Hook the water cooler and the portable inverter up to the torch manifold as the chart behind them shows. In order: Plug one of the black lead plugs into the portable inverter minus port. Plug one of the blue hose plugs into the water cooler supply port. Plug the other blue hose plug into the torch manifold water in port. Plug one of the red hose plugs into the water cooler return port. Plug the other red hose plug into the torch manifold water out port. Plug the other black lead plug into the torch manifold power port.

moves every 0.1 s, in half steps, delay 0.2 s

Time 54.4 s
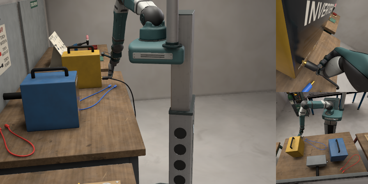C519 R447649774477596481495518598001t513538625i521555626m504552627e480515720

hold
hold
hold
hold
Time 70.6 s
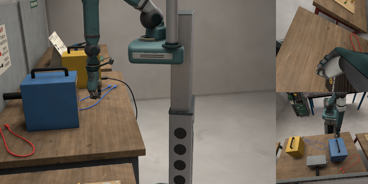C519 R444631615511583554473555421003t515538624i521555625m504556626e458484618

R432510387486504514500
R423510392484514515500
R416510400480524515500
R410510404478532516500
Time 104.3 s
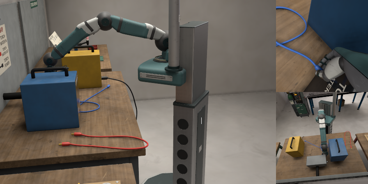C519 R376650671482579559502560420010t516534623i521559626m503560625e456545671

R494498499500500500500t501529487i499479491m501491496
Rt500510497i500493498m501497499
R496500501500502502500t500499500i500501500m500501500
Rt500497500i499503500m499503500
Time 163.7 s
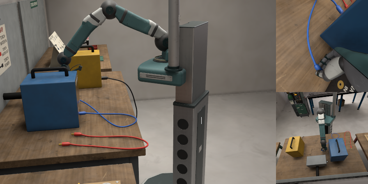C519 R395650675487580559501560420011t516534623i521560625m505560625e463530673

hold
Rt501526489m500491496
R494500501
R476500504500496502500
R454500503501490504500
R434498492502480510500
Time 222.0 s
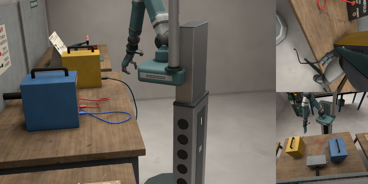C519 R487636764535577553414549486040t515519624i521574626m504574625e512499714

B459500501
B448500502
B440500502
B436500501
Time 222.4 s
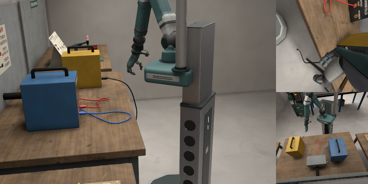C519 R500636757535577553414549486040t515519624i521574626m504574625e526499707

B436500501
B440500501
B446500500
B457500500
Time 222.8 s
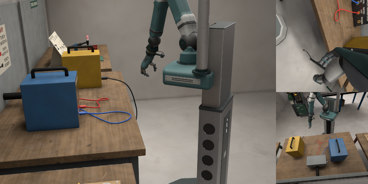C519 R526636743535577553414549486040t515519624i521574626m504574625e548499694

B470500500
B485500500
hold
hold
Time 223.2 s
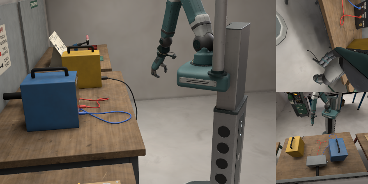C519 R535636738535577553414549486040t515519624i521574626m504574625e560499688

hold
hold
hold
hold
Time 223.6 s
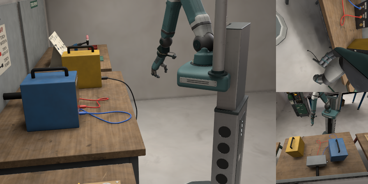C519 R535636738535577553414549486040t515519624i521574626m504574625e560499688

hold
R500502500
R500510500e500510500
R500520500e500522500
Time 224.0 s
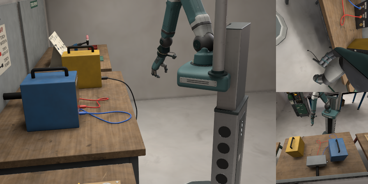C519 R535637738535577553414549486040t515519624i521574626m504574625e560500688

R500530500e502532498
R500538500e500538500
R500548500e497546505
R500552500e495548507
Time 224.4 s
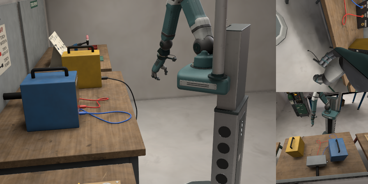C519 R535644738535577553414549486040t515519624i521574626m504574625e560506688

R500550500e497548505
R500548500e498546502
R500546500e500546500
R500544500e500544498
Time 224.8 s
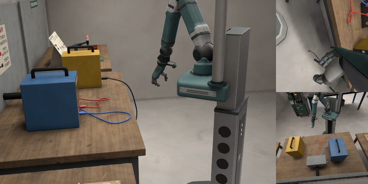C519 R535654738535577553414549486040t515519624i521574626m504574625e559516690

R500544500e500544500
R500542500e500542498
R500542500e500544500
R500540500e500542498
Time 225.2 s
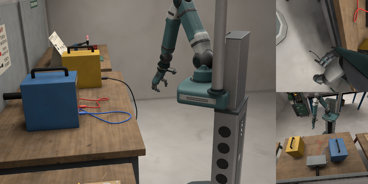C519 R535662738535577553414549486040t515519624i521574626m504574625e559525690

R500540500e500542498
R500542500e500542500
R500542500e500542500
R500544500e498544500
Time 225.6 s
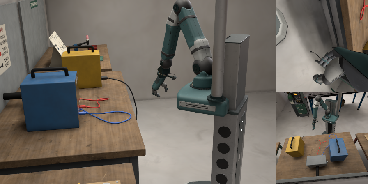C519 R535671738535577553414549486040t515519624i521574626m504574625e559533690

R500542500e502542498
R500544500e500544500
R500544500e500544500
R500542500e500544498
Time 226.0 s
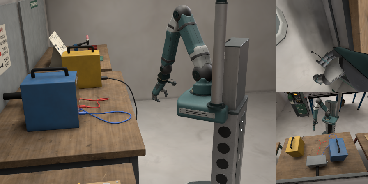C519 R535680738535577553414549486040t515519624i521574626m504574625e559542690

R498542500e502542498
R500544498e500544500
R500544500e500544500
R500544500e500544500
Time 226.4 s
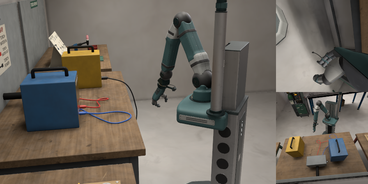C519 R535689738535577553414549486040t515519624i521574626m504574625e559552690

R500540500e501542496
R500532500e507538491
R500522500e507526491
R500512500e503514495
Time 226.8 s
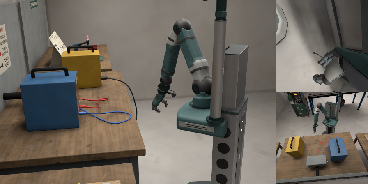C519 R535697738535577553414549486040t515519624i521574626m504574625e560560689

hold
hold
hold
R500504500
R500510500e498510500
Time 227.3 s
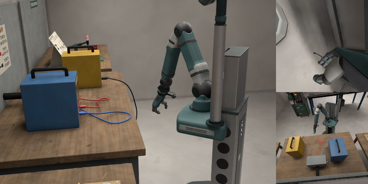C519 R535699738535577553414549486040t515519624i521574626m504574625e560562688

R500518500e500518500
R500528498e502530498
R500538500e500538498
R500546500e498546502
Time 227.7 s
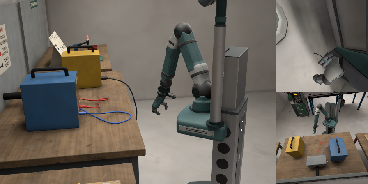C519 R535702738535577553414549486040t515519624i521574626m504574625e560565688

R500554500e493550509
R500552500e493548509
R500546500e497544505
R500542500e500542500
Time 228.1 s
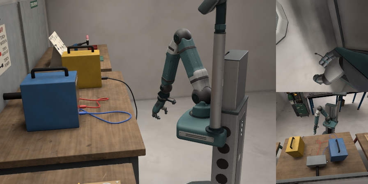C519 R535712738535577553414549486040t515519624i521574626m504574625e559575690

R500542500e500544500
R500542500e502542498
R500542500e500542498
R500544500e498544500
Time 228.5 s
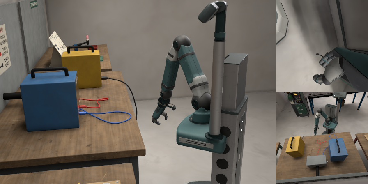C519 R535722738535577553414549486040t515519624i521574626m504574625e559584690

R498544500e500544500
R500544500e500544500
R500542498e500542498
R500544500e498544500
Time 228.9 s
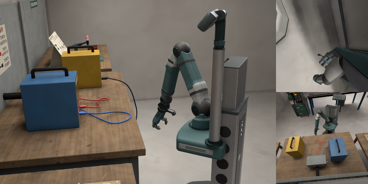C519 R535730738535577553414549486040t515519624i521574626m504574625e559593690

R500542500e500542498
R500542500e500542500
R500540500e500540498
R500542500e500542500
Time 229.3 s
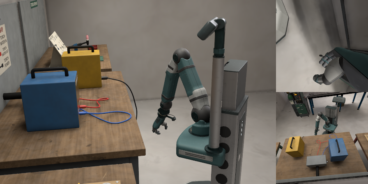C519 R535738738535577553414549486040t515519624i521574626m504574625e559602690

R500542500e502542498
R500546500e500546500
R500544500e500546500
R500542500e500542500
